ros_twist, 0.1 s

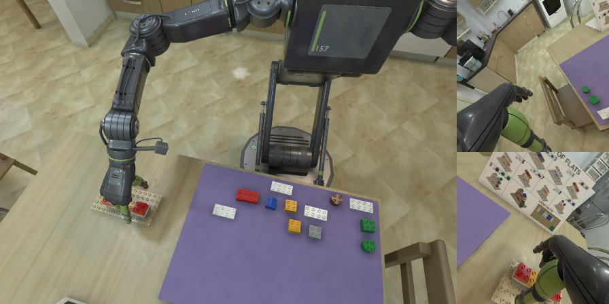R 525 -511 84, 3 4 -100, 99 -16 2, 61, tips 15 -6 124, 15 95 127, 6 43 75, -10 40 66, -21 39 59. L 446 284 305, 0 0 -100, -100 0 0, 96, tips 15 12 123, 21 -106 124, 4 -106 125, -13 -107 122, -28 -104 102. Base. Camera 746 -232 738, -53 -7 -85, -11 99 -1

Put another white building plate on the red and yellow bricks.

right_twist: {linear: {x: -0.019, y: 0.156, z: 0.005}, angular: {x: 0.00, y: 0.00, z: 0.00}}
right_gripper: {position: 0.047}
right_thumb: {thumb_x: 0.001, thumb_y: 0.026, thumb_z: -0.021}
right_index: {index_x: 0.000, index_y: 0.000, index_z: 0.000}
right_middle: {middle_x: 0.000, middle_y: 0.000, middle_z: 0.000}
right_ring: {ring_x: 0.000, ring_y: 0.000, ring_z: 0.000}
right_little: {little_x: 0.000, little_y: 0.000, little_z: 0.000}
left_twist: {linear: {x: 0.000, y: 0.000, z: 0.000}, angular: {x: 0.00, y: 0.00, z: 0.00}}
left_gripper: {position: 0.096}
left_thumb: {thumb_x: 0.000, thumb_y: 0.000, thumb_z: 0.000}
left_index: {index_x: 0.000, index_y: 0.000, index_z: 0.000}
left_middle: {middle_x: 0.000, middle_y: 0.000, middle_z: 0.000}
left_ring: {ring_x: 0.000, ring_y: 0.000, ring_z: 0.000}
left_little: {little_x: 0.000, little_y: 0.000, little_z: 0.000}
cmd_vel: {linear: {x: 0.000, y: 0.000}, angular: {z: 0.00}}
